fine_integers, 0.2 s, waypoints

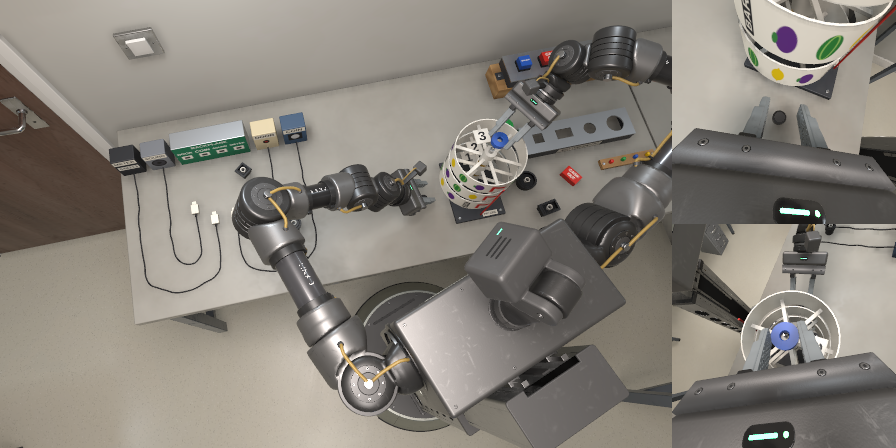R 358 -296 256, -13 69 -71, 98 19 0, 37. L 377 -139 67, -12 -70 -71, -99 17 0, 39. Base. Camera 120 289 1269, 24 -14 -96, -51 -86 0
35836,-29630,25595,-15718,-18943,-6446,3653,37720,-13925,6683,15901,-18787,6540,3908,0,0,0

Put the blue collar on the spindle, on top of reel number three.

35554,-28562,22933,-15752,-18936,-6468,60,37708,-13936,6716,15890,-18793,6604,3908,68,0,1
